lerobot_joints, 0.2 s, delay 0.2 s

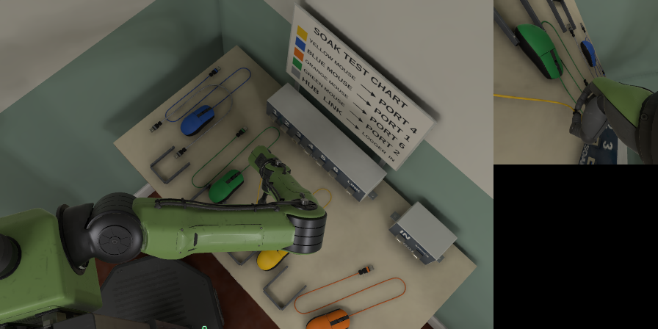R joints -51 71 93 -6 29, 281 -530 40, 12 -44 -89, 86 49 -13, 2, tips 16 35 106, 19 59 107, 6 45 62, -10 44 56. Torso joints 810. Base. Camera -176 -342 1376, 34 -9 -94, -27 -96 -1
{"j1.pos": -51.1, "j2.pos": 70.7, "j3.pos": 92.6, "j4.pos": -6.2, "j5.pos": 29.2, "grip.pos": 2, "thumb_x.pos": 15.9, "thumb_y.pos": 35.4, "thumb_z.pos": 105.5, "index_x.pos": 19.0, "index_y.pos": 59.4, "index_z.pos": 107.0, "middle_x.pos": 6.1, "middle_y.pos": 45.1, "middle_z.pos": 62.4, "ring_x.pos": -10.1, "ring_y.pos": 43.6, "ring_z.pos": 55.6, "t1.pos": 809.9, "forward.pos": 0.0, "left.pos": 0.0, "turn_left.pos": 0.0}

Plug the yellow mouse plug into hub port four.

{"j1.pos": -51.0, "j2.pos": 70.6, "j3.pos": 92.5, "j4.pos": -6.1, "j5.pos": 29.2, "grip.pos": 0, "thumb_x.pos": 16.3, "thumb_y.pos": 43.3, "thumb_z.pos": 101.5, "index_x.pos": 20.2, "index_y.pos": 50.9, "index_z.pos": 102.3, "middle_x.pos": 6.1, "middle_y.pos": 44.9, "middle_z.pos": 62.1, "ring_x.pos": -10.0, "ring_y.pos": 42.9, "ring_z.pos": 55.1, "t1.pos": 815.5, "forward.pos": 0.0, "left.pos": 0.0, "turn_left.pos": 0.0}
